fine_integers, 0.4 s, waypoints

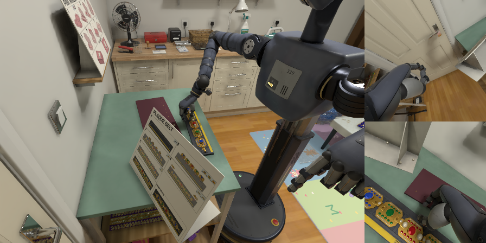R 372 -295 68, 0 19 -98, 100 0 0, 11, tips 15 28 125, 15 66 126, 6 43 74, -10 41 65, -21 40 59. L 397 385 414, 0 0 -100, -100 0 0, 0, tips 33 -78 94, 28 -110 121, 5 -40 64, -10 -38 59, -22 -37 55. Base. Camera 729 474 718, -31 -72 -62, -93 37 3
37195,-29542,6814,-21199,-21241,-2068,1111,1509,2841,12459,1515,6592,12584,650,4312,7431,-1008,4101,6525,-2145,3979,5876,39705,38463,41362,-22167,22197,-9,0,3270,-7827,9446,2837,-10967,12150,540,-4001,6428,-982,-3793,5855,-2216,-3722,5465,0,0,0

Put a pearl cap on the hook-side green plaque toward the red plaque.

43294,-33463,6947,-22106,-22134,-206,1152,1499,2848,12461,1505,6576,12579,643,4315,7413,-1013,4069,6558,-2131,3929,5925,39740,38425,41364,-22171,22198,-1,0,3313,-7784,9448,2833,-10889,12164,571,-4003,6461,-985,-3799,5847,-2171,-3731,5536,-5,-8,-3
